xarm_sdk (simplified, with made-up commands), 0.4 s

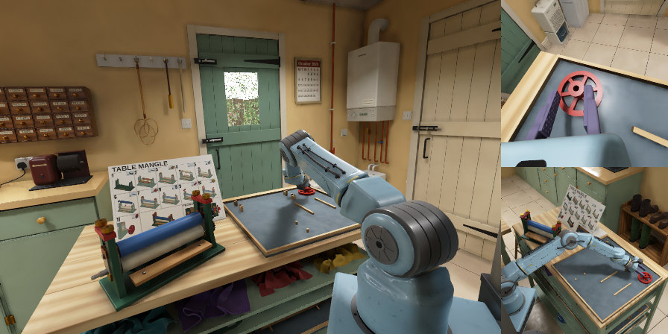R 372 -724 921, -19 -84 -50, -98 22 0, 37. Base. Camera 144 460 1291, 41 -89 -21, -91 -41 -6
arm.set_servo_cartesian([372.2, -723.5, 921.2, 179.8, -60.0, -102.5])
arm.set_gripper_position(442)
base.move(0.0, 0.0, 0.0)

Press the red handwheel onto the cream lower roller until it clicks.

arm.set_servo_cartesian([369.8, -738.8, 893.7, 180.0, -60.0, -102.6])
base.move(-0.1, 0.1, 0.0)
